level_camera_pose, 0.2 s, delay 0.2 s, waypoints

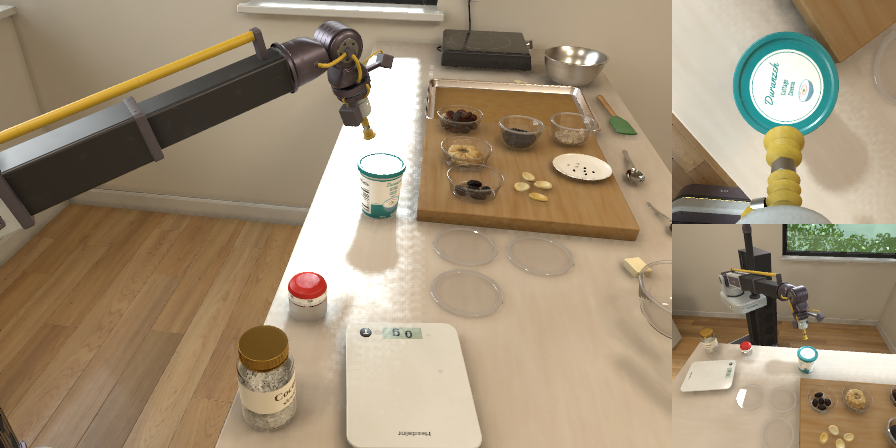R 64 452 972, 32 93 18, 83 -18 -54, 40. Camera 629, 0 56 83, 100 0 0
R516613493532593518583482446040

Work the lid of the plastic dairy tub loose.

R519617493525596513583486446040
